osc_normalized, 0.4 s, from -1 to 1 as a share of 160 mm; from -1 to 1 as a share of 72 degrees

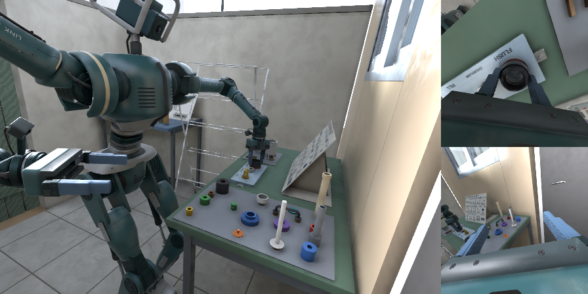R 320 -362 264, 82 57 -4, 57 -82 0, 110. L 389 417 37, 1 -1 -100, 69 72 0, 54. Base. Camera 666 -632 458, -40 86 -31, 90 44 7

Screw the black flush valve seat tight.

[0.000, 0.000, 0.000, 0.000, 0.000, 0.000, -1.00, 0.003, 0.003, 0.000, 0.001, -0.001, -0.238, 0.20, 0.000, 0.000, 0.000]
